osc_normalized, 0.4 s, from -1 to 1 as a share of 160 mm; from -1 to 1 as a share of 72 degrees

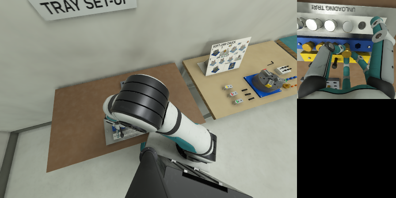R 69 442 73, 0 0 -100, 30 95 0, 21, tips 0 -18 145, 89 -29 145, 11 16 146, -11 15 146, -89 -29 145. Base. Head 18 66. Camera -3 208 875, 39 12 -91, 30 -95 0

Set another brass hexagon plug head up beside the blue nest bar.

[0.001, 0.003, -0.057, 0.000, 0.000, 0.000, 0.92, 0.000, 0.000, 0.000, 0.000, 0.000, 0.000, 0.000, 0.000, 0.000, 0.000, 0.000, 0.000, 0.000, 0.000, 0.000, 0.000, 0.000, 0.000, 0.000, 0.000]
